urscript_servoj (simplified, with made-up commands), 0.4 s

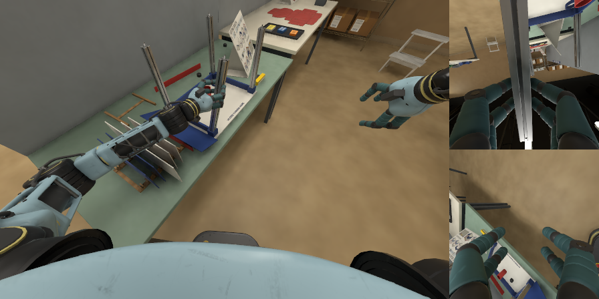R joints 117 89 -101 119 -101 79 32, 487 -397 310, 52 -7 -85, -85 0 -52, 56, tips 19 -37 131, 19 36 131, -19 36 131, -19 -36 131. L joints 43 43 -56 109 -2 -26 -42, 620 63 269, 86 -51 -9, 52 83 20, 18, tips 19 13 129, 19 -21 130, -19 -18 131, -19 16 130. Torso joints 641. Base. Camera 124 4 608, 55 4 -83, 7 -100 0
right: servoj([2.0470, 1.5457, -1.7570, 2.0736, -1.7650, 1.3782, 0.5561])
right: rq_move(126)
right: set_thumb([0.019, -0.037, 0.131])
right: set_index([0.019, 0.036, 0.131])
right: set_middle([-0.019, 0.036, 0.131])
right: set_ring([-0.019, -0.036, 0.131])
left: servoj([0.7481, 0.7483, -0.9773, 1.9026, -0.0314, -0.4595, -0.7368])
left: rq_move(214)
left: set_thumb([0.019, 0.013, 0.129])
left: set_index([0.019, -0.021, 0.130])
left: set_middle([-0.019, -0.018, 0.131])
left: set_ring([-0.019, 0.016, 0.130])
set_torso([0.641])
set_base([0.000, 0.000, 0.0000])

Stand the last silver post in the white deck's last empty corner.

right: servoj([2.0469, 1.5457, -1.7571, 2.0742, -1.7659, 1.3786, 0.5570])
right: rq_move(125)
right: set_index([0.019, 0.037, 0.131])
right: set_middle([-0.019, 0.037, 0.131])
right: set_ring([-0.019, -0.037, 0.131])
left: servoj([0.4924, 0.7623, -0.7498, 1.9153, -0.1951, -0.2716, -0.6026])
left: rq_move(247)
left: set_thumb([0.019, -0.013, 0.115])
left: set_index([0.019, 0.017, 0.107])
left: set_middle([-0.019, 0.023, 0.104])
left: set_ring([-0.019, -0.022, 0.104])
set_base([0.000, 0.000, -0.0002])
